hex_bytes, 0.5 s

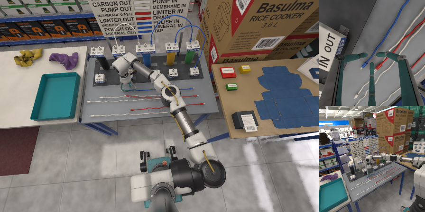R -236 943 506, -1 100 0, 8 0 -100, 32, tips 0 -22 199, 20 11 199, -19 11 199. Base. Camera 1738, 0 93 36, 100 0 0

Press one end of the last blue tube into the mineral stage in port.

63A8047847FC81383AD0B8008008008008008008008008008008067FE
